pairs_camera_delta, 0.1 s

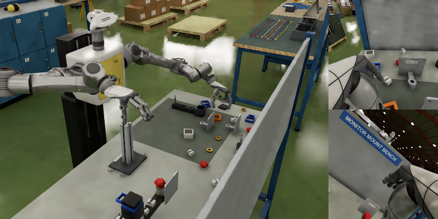R -101 32 1139, 35 92 20, 78 -16 -61, 104, tips 9 -10 133, 25 112 135, 6 113 135, -11 113 131. L 327 -18 1762, -6 100 1, -100 -6 6, 46, tips 12 -8 134, 16 -94 135, 6 -47 81, -10 -44 72. Base. Camera 940, 1 -87 -50

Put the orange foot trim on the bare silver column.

R: thumb thumb_x=+0 thumb_y=+0 thumb_z=+0 index index_x=+0 index_y=+0 index_z=+0 middle middle_x=+0 middle_y=+0 middle_z=+0 ring ring_x=+0 ring_y=+0 ring_z=+0 | L: position x=-19 y=+22 z=+23 rotation rx=-0.3 ry=-0.3 rz=-0.3 grip=+1 thumb thumb_x=+0 thumb_y=+0 thumb_z=+0 index index_x=+0 index_y=+0 index_z=+0 middle middle_x=+0 middle_y=+0 middle_z=-1 ring ring_x=+0 ring_y=+0 ring_z=+0
